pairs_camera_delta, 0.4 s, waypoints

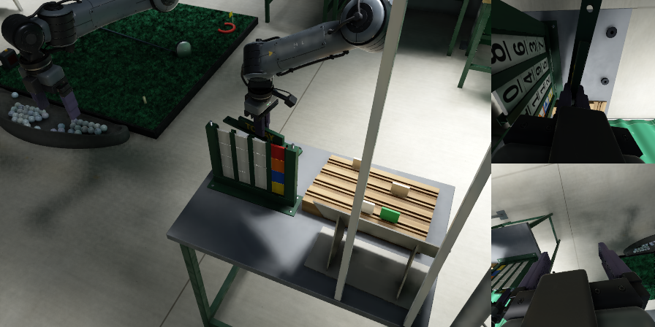R -474 -140 1094, 6 69 72, -90 -28 34, 94. L 48 -98 1255, 5 69 72, 61 -59 53, 12. Base. Camera 1022, -6 -69 -72

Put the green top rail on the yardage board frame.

R: position x=+0 y=+0 z=+0 | L: position x=-15 y=-42 z=-93 rotation rx=-0.2 ry=-4.9 rz=-5.0 grip=-12 | base forward=+0 left=+0 turn_left=+0.0
